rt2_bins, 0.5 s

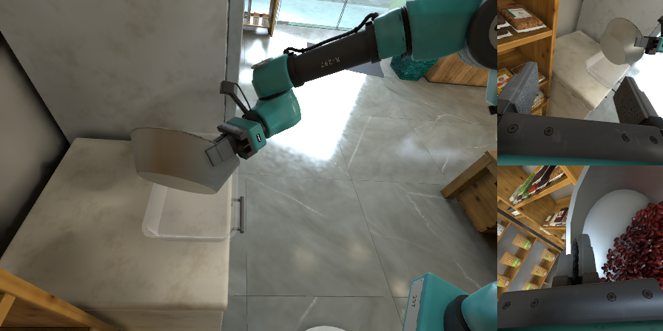R 688 -54 279, 28 94 -17, 83 -33 -45, 3. L 411 327 383, 93 -32 -16, -31 -95 8, 94. Camera 473 215 656, 29 -59 -76, -84 -54 10

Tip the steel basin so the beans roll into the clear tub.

0 137 115 135 149 138 122 255 128 128 128 128 128 128 0
